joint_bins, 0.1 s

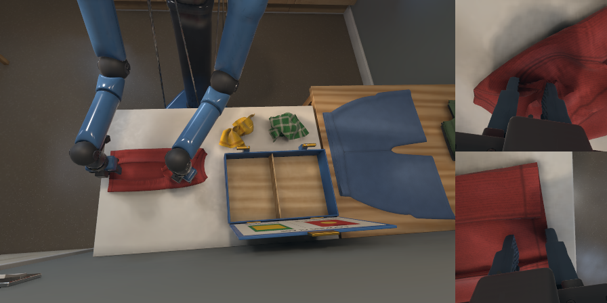R joints 2 13 82 0 -95 -12, 519 -234 22, 0 0 -100, 17 -99 0, 34. L joints -21 17 79 0 -96 -6, 509 52 33, 0 1 -100, -45 -89 0, 30. Torso joints 713. Base. Camera 695 173 947, -32 4 -95, -10 99 7

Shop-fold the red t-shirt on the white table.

128 128 128 128 128 128 92 128 128 128 128 128 128 80 128 128 128 128
